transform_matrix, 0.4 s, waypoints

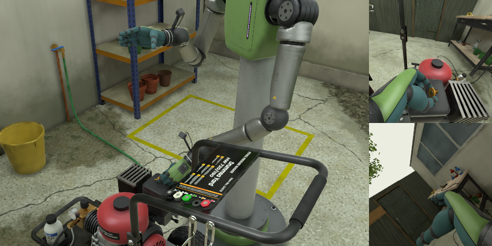R 511 -26 1132, 66 76 -1, 73 -63 25, 96, tips 15 -12 123, 21 106 124, 4 106 125, -13 107 122, -28 104 102. L 474 60 569, 48 -54 -69, -74 -67 1, 10, tips 15 -28 124, 16 -63 125, 6 -44 70, -10 -41 61, -21 -40 56. Camera 908 1115 1544, -39 -76 -53, -89 45 2
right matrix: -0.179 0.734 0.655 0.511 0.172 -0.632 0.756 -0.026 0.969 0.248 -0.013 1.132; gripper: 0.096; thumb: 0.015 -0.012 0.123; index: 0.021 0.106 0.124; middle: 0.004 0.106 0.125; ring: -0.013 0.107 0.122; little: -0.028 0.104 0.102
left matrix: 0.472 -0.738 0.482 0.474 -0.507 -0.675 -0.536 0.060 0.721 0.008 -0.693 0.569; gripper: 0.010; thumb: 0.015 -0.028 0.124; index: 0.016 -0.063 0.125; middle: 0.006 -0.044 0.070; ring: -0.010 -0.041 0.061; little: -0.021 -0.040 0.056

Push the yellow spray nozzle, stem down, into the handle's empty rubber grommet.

right matrix: -0.179 0.734 0.655 0.511 0.172 -0.632 0.756 -0.026 0.969 0.247 -0.013 1.132
left matrix: 0.506 -0.743 0.438 0.475 -0.546 -0.669 -0.504 0.060 0.667 0.015 -0.745 0.580; gripper: 0.000; thumb: 0.016 -0.032 0.124; index: 0.016 -0.060 0.124; middle: 0.006 -0.044 0.068; little: -0.021 -0.040 0.055
